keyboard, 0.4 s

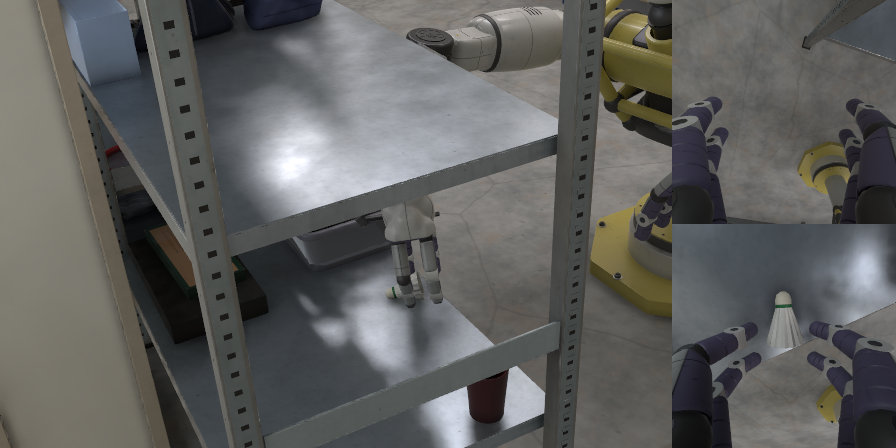R 97 1103 1591, 13 99 -1, 6 0 100, 85, tips 29 -55 234, 29 55 235, -29 55 234, -29 -55 235. L 562 815 1215, 0 100 0, -64 0 77, 202, tips 29 117 235, 29 -117 235, -29 -117 235, -29 117 235. Camera 1445, -4 51 86, 100 9 0

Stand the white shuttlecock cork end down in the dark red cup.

R> d5 w1 q1 x1
